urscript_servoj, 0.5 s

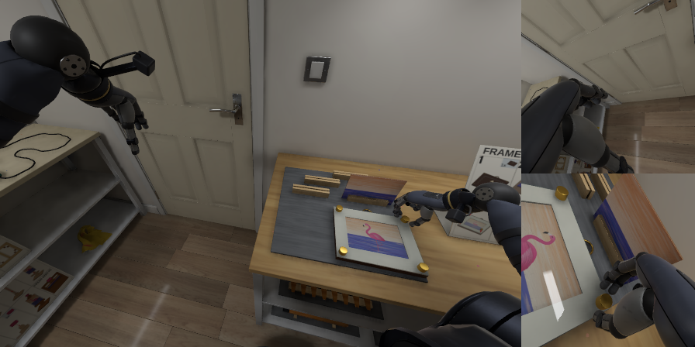R joints -29 52 46 94 79 -71 -37, 362 -593 48, -1 0 -100, 98 21 -1, 30, tips 15 24 124, 24 69 125, 7 70 125, -10 40 66, -22 40 59. L joints 92 32 -63 93 61 -97 52, 609 142 341, 0 0 -100, -100 0 0, 96, tips 15 12 123, 21 -106 124, 4 -106 125, -13 -107 122, -28 -104 102. Torso joints 667. Base. Camera 130 -24 586, 72 -21 -66, -28 -96 0
servoj([-0.5112, 0.9148, 0.7976, 1.6395, 1.3848, -1.2382, -0.6429]) # right
rq_move(174) # right
set_thumb([0.015, 0.024, 0.124]) # right
set_index([0.024, 0.069, 0.125]) # right
set_middle([0.007, 0.070, 0.125]) # right
set_ring([-0.010, 0.040, 0.066]) # right
set_little([-0.022, 0.040, 0.059]) # right
servoj([1.6102, 0.5662, -1.0955, 1.6174, 1.0692, -1.6984, 0.9000]) # left
rq_move(0) # left
set_thumb([0.015, 0.012, 0.123]) # left
set_index([0.021, -0.106, 0.124]) # left
set_middle([0.004, -0.106, 0.125]) # left
set_ring([-0.013, -0.107, 0.122]) # left
set_little([-0.028, -0.104, 0.102]) # left
set_torso([0.667])
set_base([0.000, 0.000, 0.0000])

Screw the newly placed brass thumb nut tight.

servoj([-0.1147, 1.1925, 0.3004, 1.1617, 1.7940, -1.6503, -1.6651]) # right
rq_move(172) # right
set_thumb([0.015, 0.023, 0.124]) # right
set_little([-0.021, 0.039, 0.060]) # right
set_base([0.000, 0.000, 0.0003])
